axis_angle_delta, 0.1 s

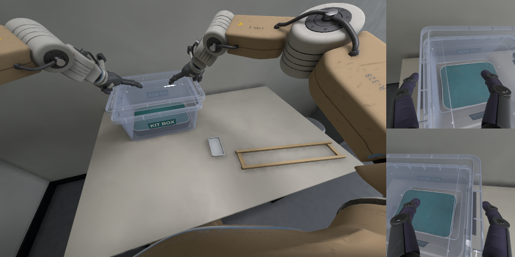R 675 -130 1011, 65 19 -73, 13 -98 -13, 125, tips 0 -70 146, 0 71 146. L 674 145 1011, 66 -19 -73, -12 -98 15, 125, tips 0 70 146, 0 -72 146. Base. Head -15 48. Camera 104 -16 1321, 64 -17 -74, -26 -97 0

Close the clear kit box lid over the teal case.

right position: 0.0 0.5 0.1; rotation: 0.64 -0.06 0.76 1.2; gripper: 11.1; thumb: 0.0 0.0 0.0; index: 0.0 -2.9 0.5
left position: -0.1 -1.0 0.2; rotation: -0.45 -0.05 -0.89 0.9; gripper: 11.1; thumb: 0.0 0.0 0.0; index: 0.0 3.0 0.5
base: 0.0 0.1 0.0
